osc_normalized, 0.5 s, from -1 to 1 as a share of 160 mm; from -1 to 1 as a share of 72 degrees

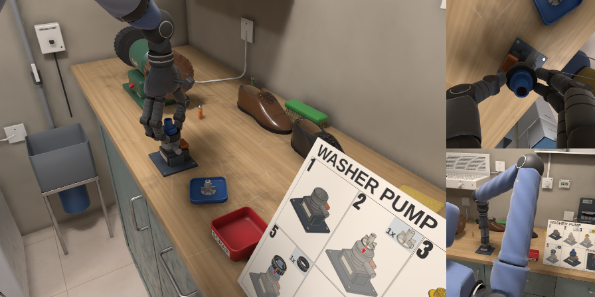R 658 86 102, 0 0 -100, -88 -48 0, 48, tips 0 -36 176, 15 35 178, -15 35 178. Base. Camera 385 -710 559, 40 74 -53, 87 -49 -2

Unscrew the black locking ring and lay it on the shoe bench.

[-0.005, 0.005, 0.004, 0.002, -0.001, 0.777, 0.56, 0.000, 0.000, 0.000, 0.000, 0.000, 0.000, 0.000, 0.000, 0.000, 0.000, 0.000, 0.000]
